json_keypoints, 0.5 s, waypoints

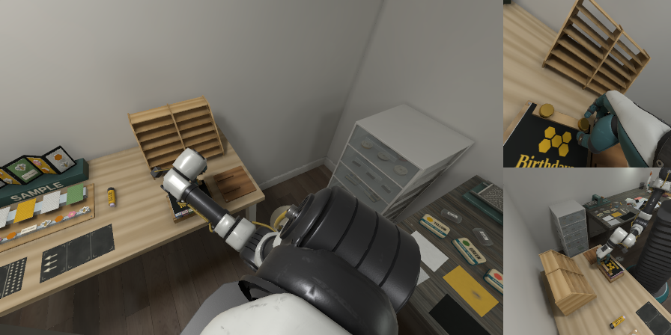R 501 -355 79, -1 0 -100, 78 -63 0, 17, tips 15 24 124, 15 70 125, 6 43 70, -10 40 61, -22 40 56. Base. Head -55 48. Camera 36 -68 710, 39 -55 -74, -82 -58 0
{"arm": {"points": [501.5, -354.8, 199.1, 486.1, -343.3, 79.2, 515.3, -366.8, 79.0], "thumb": [15.0, 24.2, 124.0], "index": [15.2, 69.7, 125.4], "middle": [6.5, 43.5, 69.9], "ring": [-10.2, 40.5, 61.1], "little": [-21.8, 39.7, 55.6]}, "base": [0.0, 0.0, 0.000], "head": [-0.956, 0.836]}

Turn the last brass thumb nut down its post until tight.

{"arm": {"points": [501.5, -354.7, 198.9, 483.2, -361.8, 79.0, 518.8, -347.9, 78.8], "thumb": [15.1, 24.5, 124.1], "index": [15.2, 69.6, 125.4], "middle": [6.3, 43.6, 73.1], "ring": [-10.2, 40.8, 65.2], "little": [-21.9, 39.9, 57.9]}, "base": [0.0, 0.2, 0.000]}
